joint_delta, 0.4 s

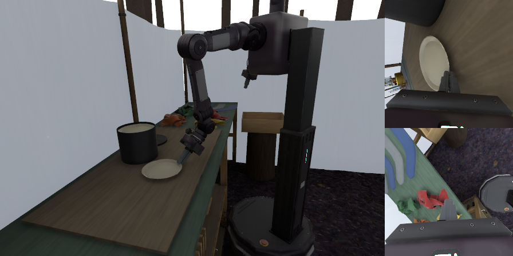R joints 115 74 -124 125 -65 -14 47, 438 -296 1065, 31 0 -95, -95 -1 -31, 0. L joints 29 84 -112 104 1 -63 79, 154 568 830, 12 70 -71, -12 -70 -71, 2. Torso joints 868. Base. Camera -555 1063 1266, 74 -60 -30, -64 -77 -4

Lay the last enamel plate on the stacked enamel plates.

R500502500501500500499500 L499565500569552495432498 B500500500
